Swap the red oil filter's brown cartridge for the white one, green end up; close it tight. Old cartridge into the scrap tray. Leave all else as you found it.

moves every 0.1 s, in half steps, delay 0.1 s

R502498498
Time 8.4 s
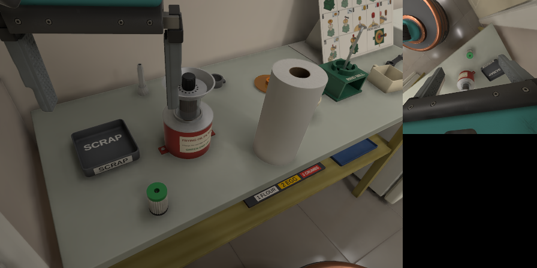C544 R484543305500600500400500492110

R503498505500504500500
R504502518500510500500
R505506542500522500500
R507514570500534500500
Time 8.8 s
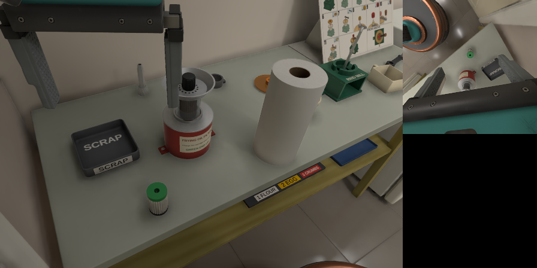C544 R485543306500600500400500495110

R507520597500548500500
R509524617500556500500
R511524625502562500500
R512526628502564500500
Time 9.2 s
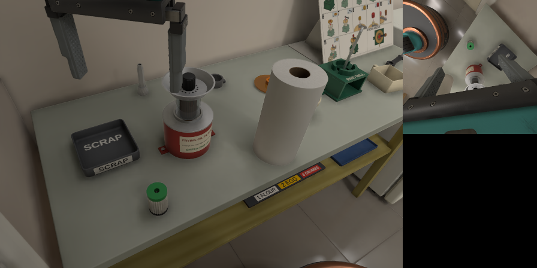C544 R485547323500600499403500523110

R512526628502564500500
R510526631502564500500
R510526629502562500500
R509524625502562500500
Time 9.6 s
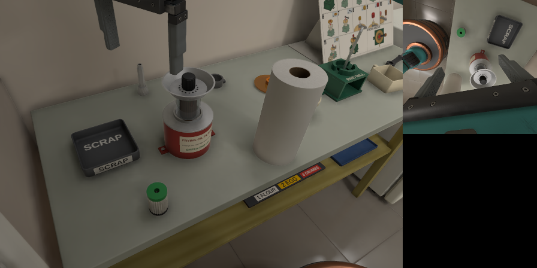C544 R486552345500600499418500557110

R510522610502556500500
R508518592502546500500
R506512566502534500500
R506508544502522500500
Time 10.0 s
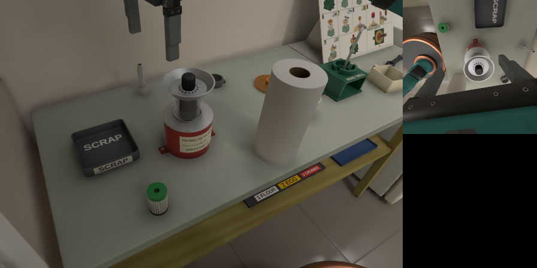C544 R487556364500600500440500580110

R503504524500512500500
hold
hold
hold
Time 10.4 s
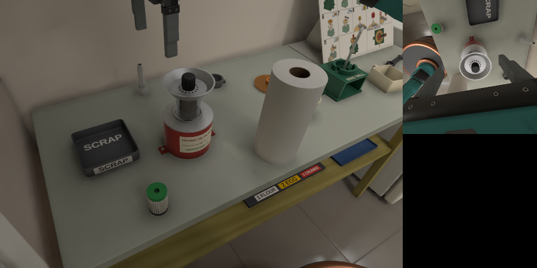C544 R487557368500600500446501584110

hold
hold
R503496497
R505494497
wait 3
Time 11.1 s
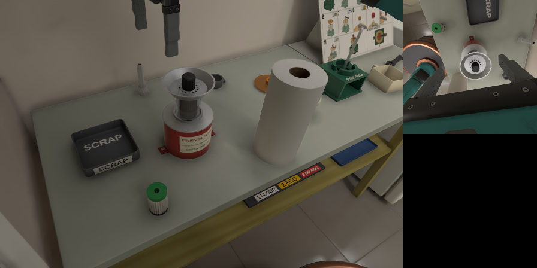C544 R487557368500600500446501584110

R511504502502516500460
R521514510502534500460
R538532522502566502460
R552548534500592502464
R562560540500612502500
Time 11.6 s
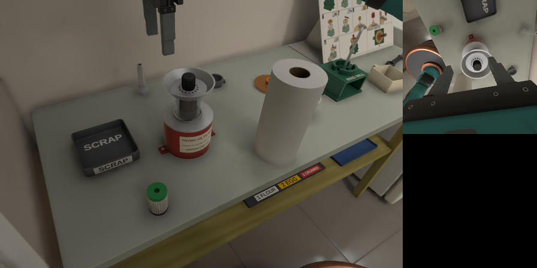C544 R490559370501600500461500592064

R564568539500618500500
R554568533500602500500
R540562524500578500500
R523548513500546500500
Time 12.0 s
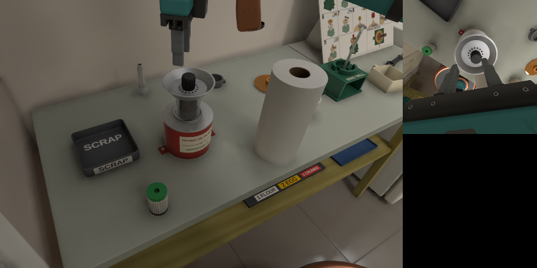C544 R499569376500600500517500598047

R513532503
R506516499
R504506499
hold
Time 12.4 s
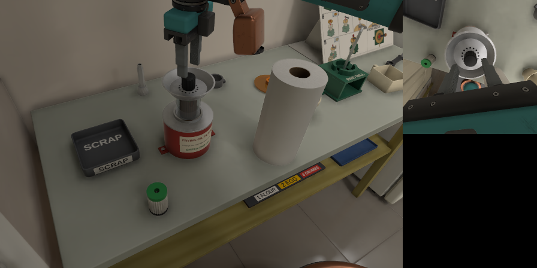C544 R502578379500600500544500590047

hold
hold
R502516498
R502534500
R502546500
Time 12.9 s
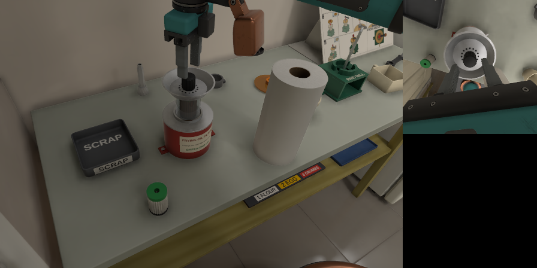C544 R502578379500600500543500590047

R502544500
R502532500
R504522499
R502510500
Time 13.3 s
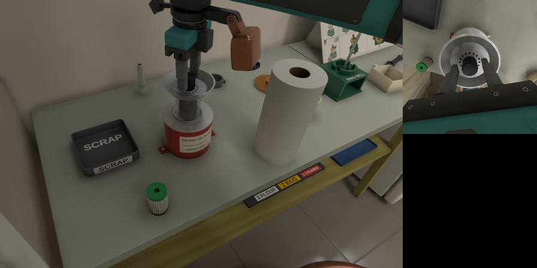C544 R502586379500600500543500590047

hold
R502500498
R502498498500500500460
R503498497500500500460
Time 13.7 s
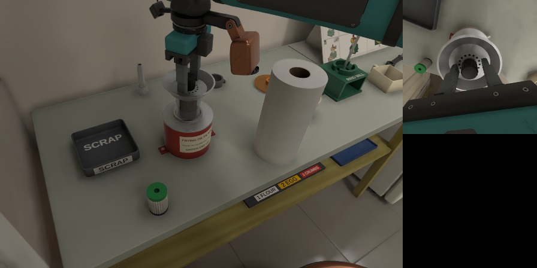C544 R502588379500600500543500590047

R503498497500500500460
R504498499
hold
hold
R504498499500454500500
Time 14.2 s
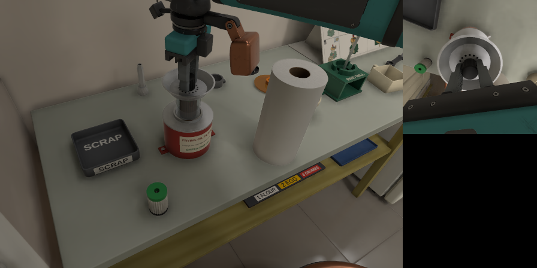C544 R502588379500600500543500590028

R504498499500406500500
R502498500500370500500
R502498500502360500500
R502498500502358500500
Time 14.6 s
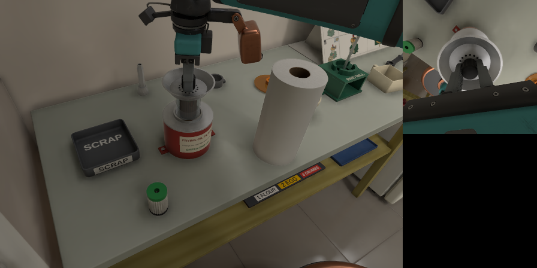C544 R502588379500600500493500600028

R502498500500358500500
R504498499500356500500
R504498499500356500500
R504498499500356500500
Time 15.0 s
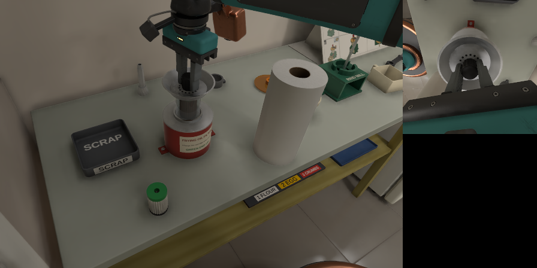C544 R502588379500600500429500570028

R502498500500358500500
R502498500500358500500
R502498500500356500500
R502498500500356500500
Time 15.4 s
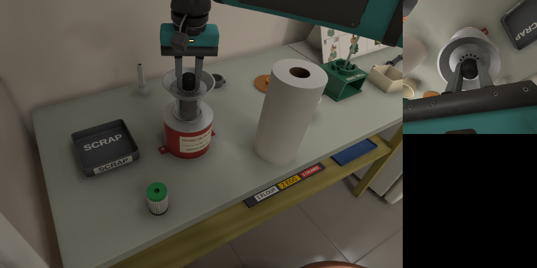C544 R502588379500600500401500484028

R502498500500356500500
R502498500500356500500
R502498500500356500500
R502498500500356500500
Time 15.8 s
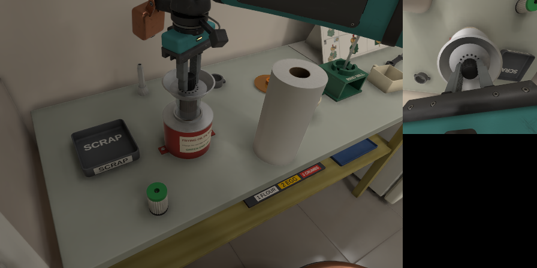C544 R502588379500600499446500416028

R502498500500358500500
R502498500500358500500
R502498500500358500500
R502498500500356500500
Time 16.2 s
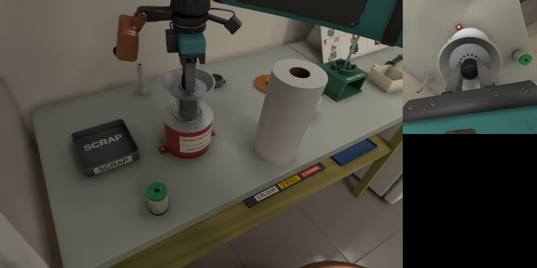C544 R502588379500600500526499404028

R502498500500356500500
R502498500500356500500
R502498500500356500500
R502498500500356500500
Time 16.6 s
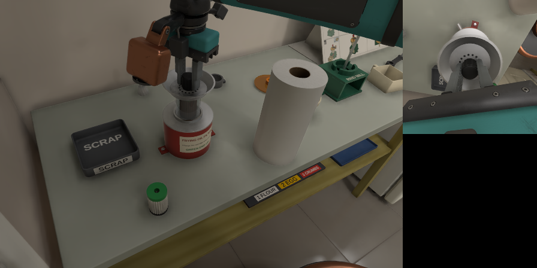C544 R502588379500600500589500455028

R504498499500356500500
R504498499500356500500
R504498499500364500500
R504498499500404500500
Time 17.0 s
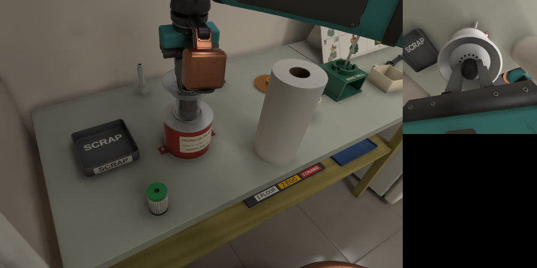C544 R502588379500600500596500527028

R504498499500448500500
hold
hold
hold
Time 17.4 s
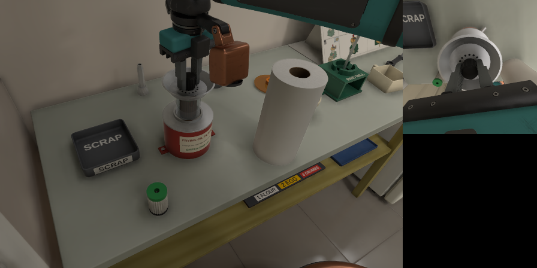C544 R502588379500600500576500564028

hold
R502498498
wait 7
R502498498500500500510
R502498498500500500509
hold
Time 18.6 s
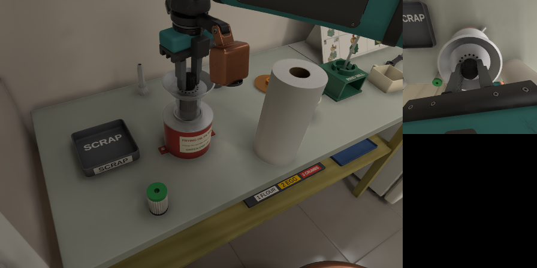C544 R502588379500600500576500565033

hold
R503496497500510500500
R504496499500546500500
R504496499500588500500
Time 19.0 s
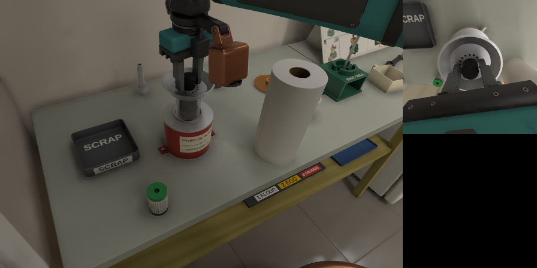C544 R502588379500600500577500564037

R502496500500620500500
R502498500500634500500
R502498498500640500500
R503498497500642502500
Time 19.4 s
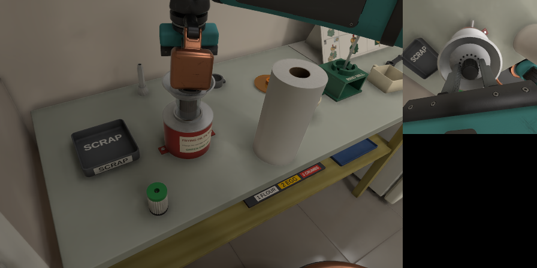C544 R502588379501600500600499499037

R503496497500642502500
R503496497500642502500
R502496500500642500500
R502498498500642500500
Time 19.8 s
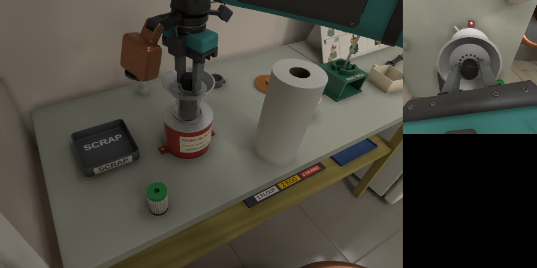C544 R502588379500600499567499425037

R502498498500642500500
R502496498502642500500
R502496498502642500500
R502496498502642500500
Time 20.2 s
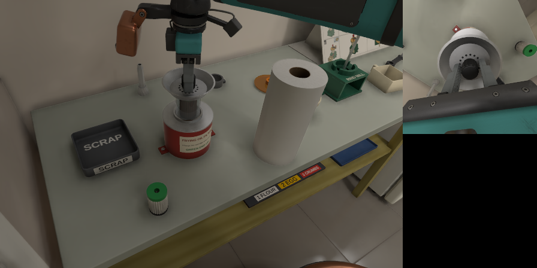C544 R502588379500600499489499401037

R502498498500642502500
R502498500500642502500
R502498500500642500500
R502498500500642500500
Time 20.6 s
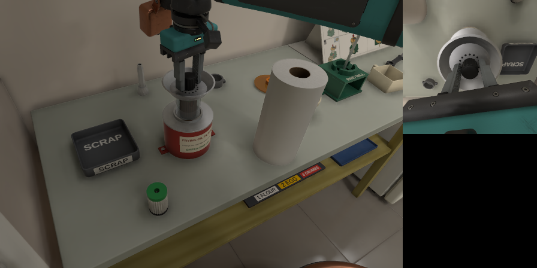C544 R502588379499600499426499433037

R502496498502642500500
R503496497502642500500
R503496497500642500500
R502498498500644500500
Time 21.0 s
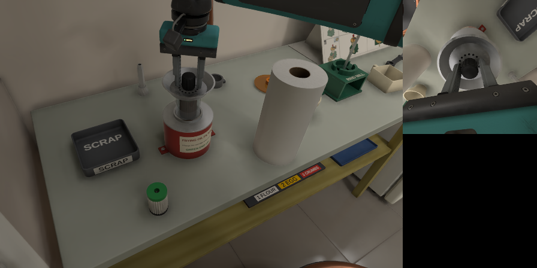C544 R502588379499600500402499521037

R502498498500644500500
R502498498500642500500
R502498498500642500500
R502498500498642500500
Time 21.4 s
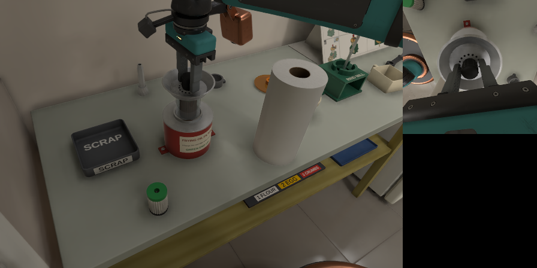C544 R502588379499600501450499587037

R502498500498642500500
R504496499498636500500
R503496497500600500500
R503496497500556500500
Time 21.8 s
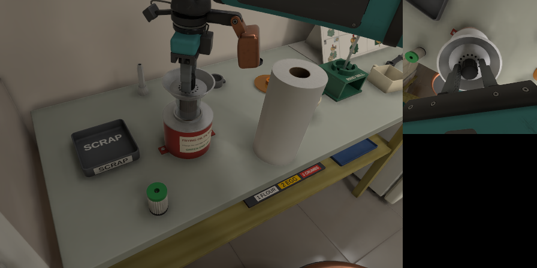C544 R502588379500600501529500596037

hold
R502498498500504500463
hold
hold
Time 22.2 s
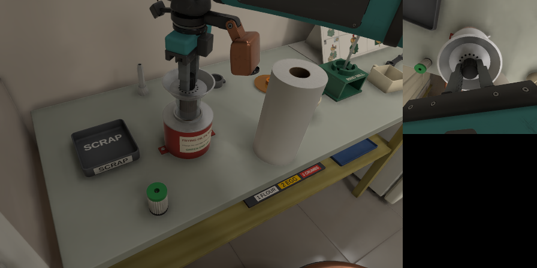C544 R502588379500600501544499590028

hold
R502498500500494500500
R502498500500458500500
R502498500500412500500
R502496500500378500500
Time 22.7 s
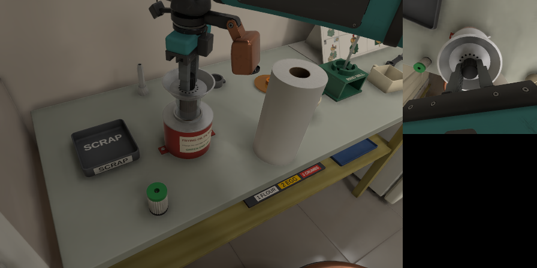C544 R502588379500600501538499593027

R502496500500362500500
R502496500500358500500
R502498498500356500500
R502498498500356500500
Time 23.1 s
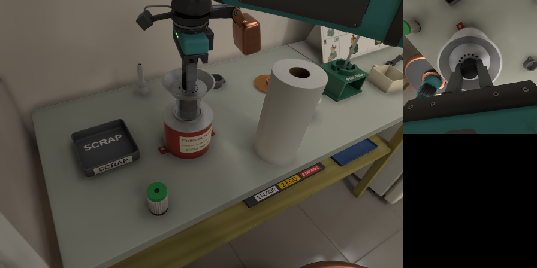C544 R502588379500600500465500594027

R502498498500358500500
R502498498500358500500
R502498498500358500500
R502498498502358500500
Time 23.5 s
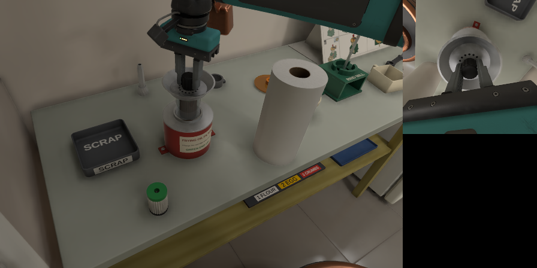C544 R502588379499600500411499546027

R502496498502358500500
R503496497502358500500
R503496497500358500500
R503496497500358500500
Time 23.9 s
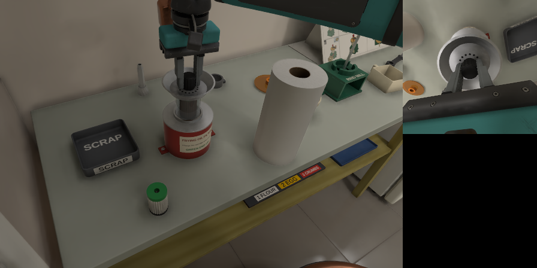C544 R502588379500600499411499455027

R503496497500358500500
R503496497500356500500
R504498499500356500500
R504498499500358500500
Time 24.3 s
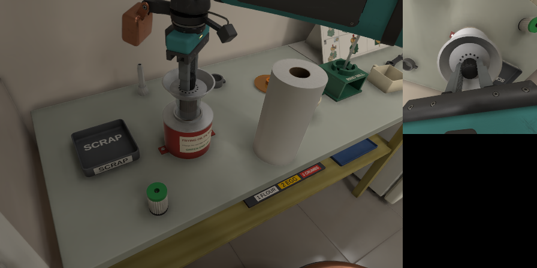C544 R502587379500600499473499404027

R504498499500358500500
R504498499500358500500
R504498499500358500500
R504496499500358500500
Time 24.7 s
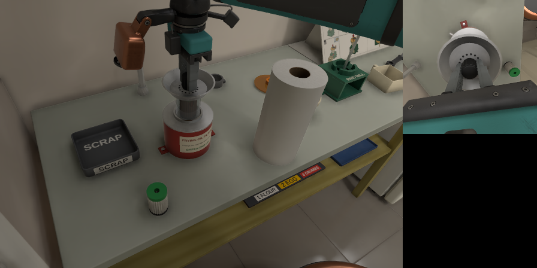C544 R502587379501600499554499416027

R504496499500358500500
R504496499500358500500
R502496500500358500500
R502496500500358500500
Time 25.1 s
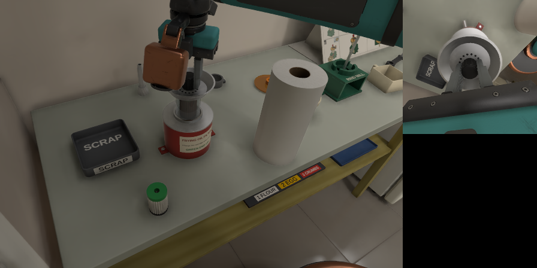C544 R502587379501600500599499483027

R502496500500362500500
R502496500500400500500
R502498500500444500500
hold
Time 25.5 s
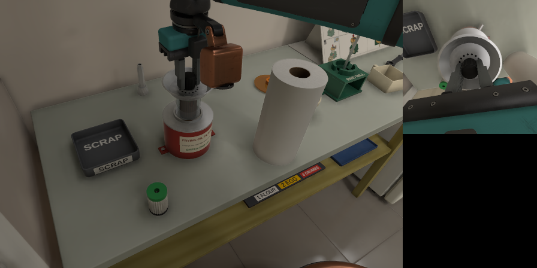C544 R502587379501600500582499557027

hold
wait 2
R502498498500500500500
hold
hold
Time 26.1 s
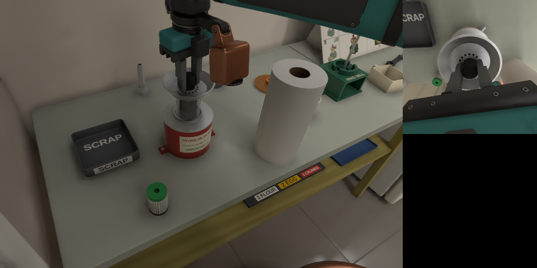C544 R502587379501600500576499565027

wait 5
R502498498500500500510
R502498498500500500509
hold
hold
R504496499500508502500
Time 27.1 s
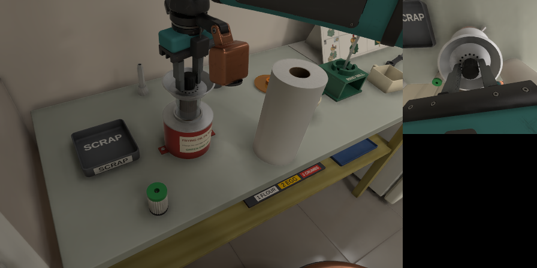C544 R502588379501600500576499565036

R504496499500544502500
R502496500500584502500
R502496500500616500500
R502498500500632500500
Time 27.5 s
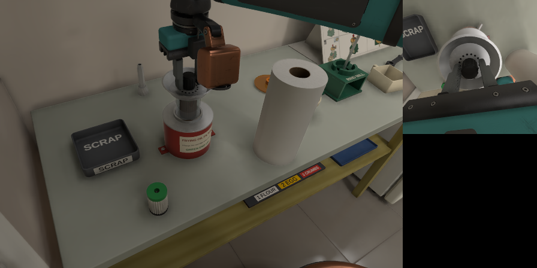C544 R502587379500600500592500540036

R502498500500640500500
R503496497500642502500
R502496498500642502500
R503496497500642502500
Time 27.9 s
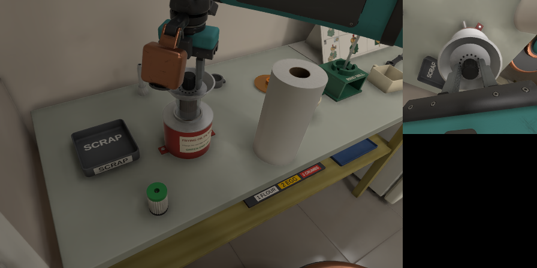C544 R502587379501600500592499461036

R502498498500642500500
R502498498500642500500
R502498498500642500500
R502496498500642502500
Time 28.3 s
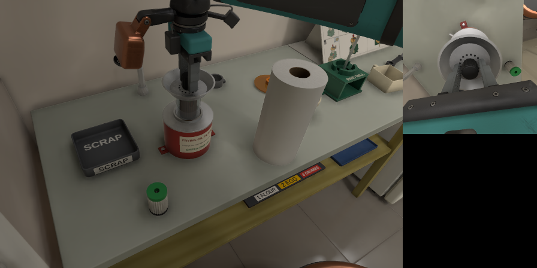C544 R502587379501600499533499406036

R503496497502642502500
R503496497502642500500
R502498498500642500500
R502498500500642500500
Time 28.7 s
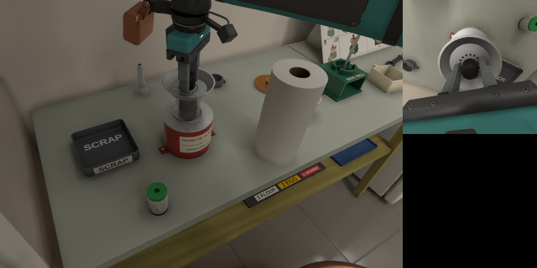C544 R502587379500600499452499412036

R502498500500644500500
R502496500502644500500
R502496498502642500500
R502496498502642500500
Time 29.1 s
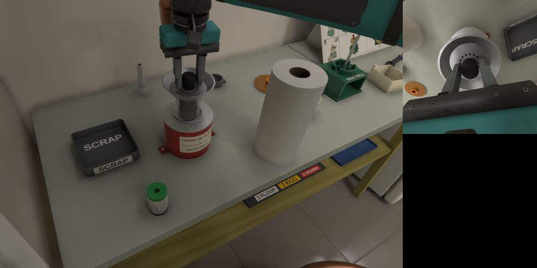C544 R502587379500600500403500478036

R502498498500642500500
R502498498500642500500
R502498498500642500500
R502498498500642500500
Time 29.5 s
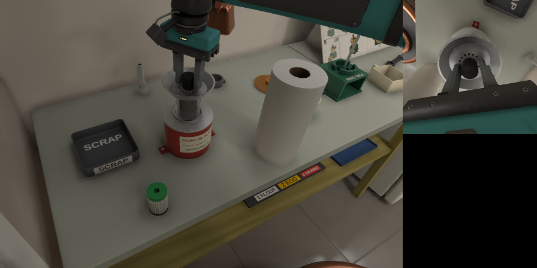C544 R502587379499600500413499548036

R503496497500642500500
R504498499500642500500
R502498500500642500500
R502498500500640500500
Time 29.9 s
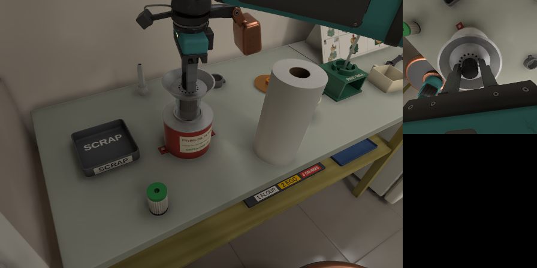C544 R502587379500600501488499599036

R502496498500604500500
R502496498500560500500
hold
R502498500498504500464
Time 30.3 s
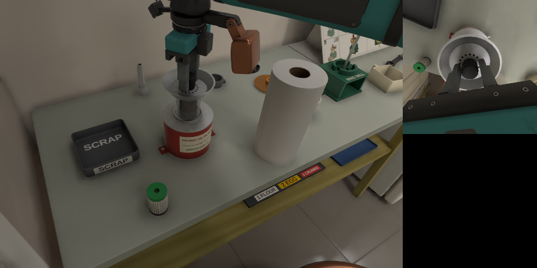C544 R502587379500600501543499590036

hold
hold
hold
R504496499500498500500
R504496499500462500500
